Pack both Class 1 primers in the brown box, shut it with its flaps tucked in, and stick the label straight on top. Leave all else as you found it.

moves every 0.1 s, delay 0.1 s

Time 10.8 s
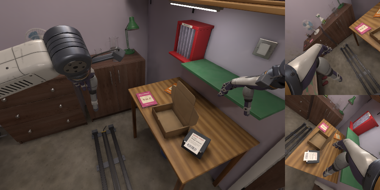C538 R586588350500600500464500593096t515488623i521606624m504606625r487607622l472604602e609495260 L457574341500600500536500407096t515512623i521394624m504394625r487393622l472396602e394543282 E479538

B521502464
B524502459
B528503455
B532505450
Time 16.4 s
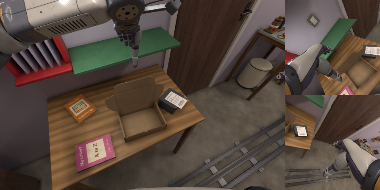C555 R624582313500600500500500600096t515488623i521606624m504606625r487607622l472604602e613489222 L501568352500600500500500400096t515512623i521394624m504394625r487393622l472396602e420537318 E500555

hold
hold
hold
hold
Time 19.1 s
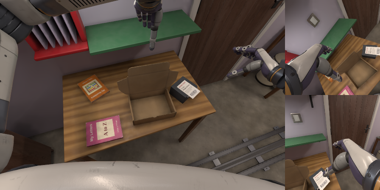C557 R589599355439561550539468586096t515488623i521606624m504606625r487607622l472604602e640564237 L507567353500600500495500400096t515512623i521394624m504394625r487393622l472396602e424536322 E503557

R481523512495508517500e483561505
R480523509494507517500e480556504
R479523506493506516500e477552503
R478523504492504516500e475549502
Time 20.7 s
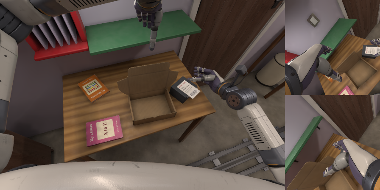C557 R559622359415527545552529580096t515488623i521606624m504606625r487607622l472604602e608617238 L507567353500600500495500400096t515512623i521394624m504394625r487393622l472396602e424536322 E503557

R500500500
hold
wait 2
Lt500504499i500495498m500498499
Lt497512494i500491495m500491495r500495497l500498499
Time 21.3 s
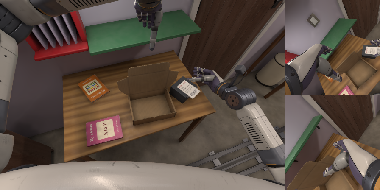C557 R559622359415527545552529580096t515488623i521606624m504606625r487607622l472604602e608617238 L507567353500600500495500400096t515513623i521393624m504393625r487393622l472396602e424536322 E503557

Lt501519489i500480487m500483489r500490494l499491494
Lt501519487i500480485m500482487r500481487l499487490
Lt503514489r500481486l498482483
Lt500507493i500493492m500491492l498487487
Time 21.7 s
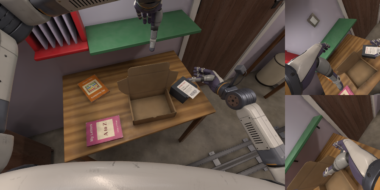C557 R559622359415527545552529580096t515488623i521606624m504606625r487607622l472604602e608617238 L507567353500600500495500400096t516534610i521373610m504375612r487376610l471383592e424536322 E503557

Lt501503497r500493494
Lt499501498l499497496
L499503498
R500500500501500501500 L494513493501499500500t499500499l500499499
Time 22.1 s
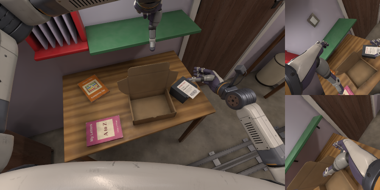C557 R559622359415527545552529580096t515488623i521606624m504606625r487607622l472604602e608617238 L507568352500600500495500400096t516536606i521371607m504370608r487369604l469376584e424537322 E503557

L487525486502497500500
R500500500501500501500 L480539478502495501500
R500500500502501501500 L475550473502494501500
R500501499502501502500 L473555472502494501500e479528495
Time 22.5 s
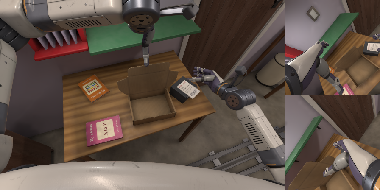C557 R559622359415525546552528581096t515488623i521606624m504606625r487607622l472604602e608617238 L500582344499600503501503400096t515536606i521371607m504370608r487369604l469375583e417544321 E503557

R499501499502501502500 L472557472502494501500e478528493
R499500500502501502500 L471557473501495501500e479529491
R500500500502501502500 L470559475500495501500e478532489
R500499500503501502500 L469558477500495500500e477530486
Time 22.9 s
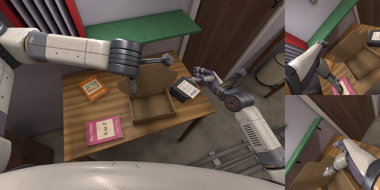C557 R559622359415521548552528581096t515488623i521606624m504606625r487607622l472604602e607618236 L488606333498600505509505401096t515536606i521371607m504370608r487369604l469375583e408557317 E503557

R500502499503501502500 L468558478499495500500
R500501500503501502500 L467559479499496500500
R500501500502501502500 L466559480499496500500
R500501500502501501500 L466558482499496500500e475524476
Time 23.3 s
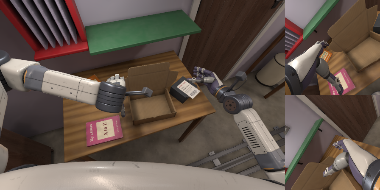C557 R559622359415517550552526581096t515488623i521606624m504606625r487607622l472604602e606618235 L474630325498600504515504401096t515536606i521371607m504370608r487369604l469375583e397570309 E503557

R500501500502501501500 L466558482499496500500e477521475
R500500500502501501500 L465558482499496500500e477520473
R500500500501501502500 L465557480499495499500e478520472
R500500500501501501500 L466554481499495499500e481517474
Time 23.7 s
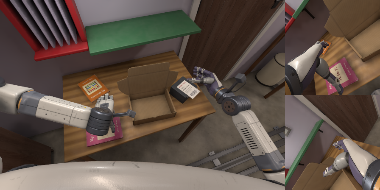C557 R559622359415514551553525581096t515488623i521606624m504606625r487607622l472604602e605619234 L460654317498600503521503402096t515536606i521371607m504370608r487369604l469375583e388578298 E503557

R500500500501501501500 L468551482499496499500e485515476
L475539486500497499500e490510483
R500501500501500501500 L483527490
L491514495500499500500
